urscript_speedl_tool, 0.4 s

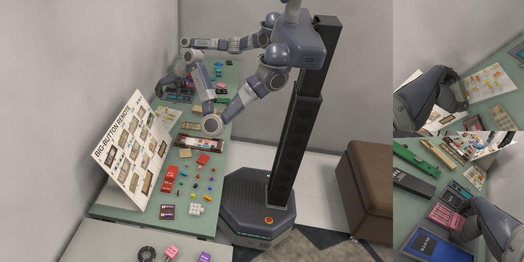R -46 884 1556, 1 100 -1, -18 -1 -98, 40, tips 14 19 124, 24 73 126, 6 74 125, -10 43 56, -22 42 51. L -107 715 1144, 0 100 -1, 98 0 -19, 60, tips 15 -9 124, 21 -84 126, 4 -84 125, -12 -85 122, -28 -87 109. Base. Camera 915, 2 63 77, 100 -3 0

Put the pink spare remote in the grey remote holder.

speedl(in_tool([0.001, -0.001, -0.021, 0.00, 0.00, 0.00]), a=5) # right
rq_move(188) # right
set_thumb([0.000, 0.000, 0.000]) # right
set_index([0.000, 0.000, 0.000]) # right
set_middle([0.000, 0.000, 0.000]) # right
set_ring([0.000, 0.000, 0.000]) # right
set_little([0.000, 0.000, 0.000]) # right
speedl(in_tool([0.000, -0.001, 0.001, 0.00, 0.00, 0.00]), a=5) # left
rq_move(95) # left
set_thumb([0.000, 0.000, 0.000]) # left
set_index([0.000, 0.000, 0.000]) # left
set_middle([0.000, 0.000, 0.000]) # left
set_ring([0.000, 0.000, 0.000]) # left
set_little([0.000, 0.000, 0.000]) # left
set_base([0.000, 0.000, 0.000])
